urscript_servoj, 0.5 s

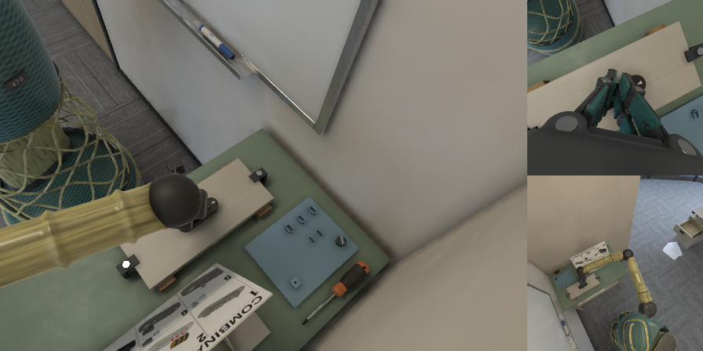R joints 109 35 70 98 125 69 -65, 733 -33 866, -18 34 -93, 88 47 0, 8. Torso joints 479. Base. Camera 971 -269 1595, -17 46 -87, 87 49 10
servoj([1.9004, 0.6170, 1.2216, 1.7038, 2.1763, 1.2041, -1.1414])
rq_move(237)
set_torso([0.479])
set_base([0.000, 0.000, 0.0000])

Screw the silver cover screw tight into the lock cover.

servoj([2.0766, 0.6241, 1.0214, 1.8601, 1.9808, 0.8613, -0.1753])
rq_move(255)
set_base([0.000, 0.000, 0.0001])
